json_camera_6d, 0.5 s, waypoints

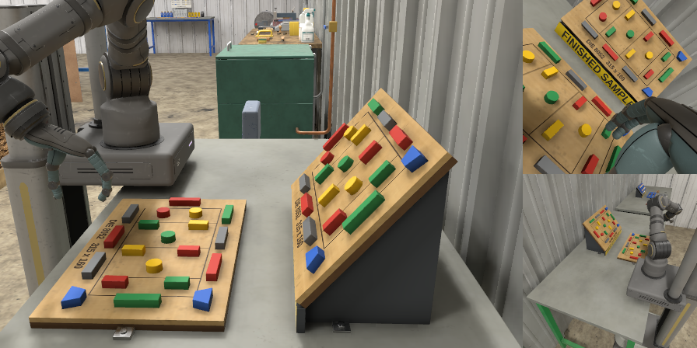R -276 28 754, 4 93 36, 100 -2 -6, 60, tips 13 3 104, 18 76 105, 4 75 106. Base. Camera 433, -1 -94 -34
{"arm": {"position": [-0.276, 0.028, 0.754], "rotation": [0.052, -0.358, 0.932, 0.998, -0.015, -0.062], "gripper": 0.060, "thumb": [0.013, 0.003, 0.104], "index": [0.018, 0.076, 0.105], "middle": [0.004, 0.075, 0.106]}, "base": [0.000, 0.000, 0.000]}

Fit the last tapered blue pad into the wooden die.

{"done": true}
